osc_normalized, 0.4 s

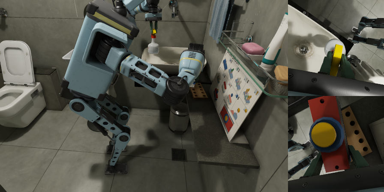R 519 -126 93, 10 23 -97, 92 -39 0, 64. L 354 286 276, 3 -26 -97, -99 -16 1, 21. Base. Camera 140 -1006 603, 9 82 -57, 99 -11 1

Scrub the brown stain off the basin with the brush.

[-0.022, 0.564, 0.115, 0.003, 0.002, -0.164, 0.02, 0.000, 0.000, 0.000, 0.000, 0.000, 0.000, 1.00, 0.000, 0.000, 0.000]
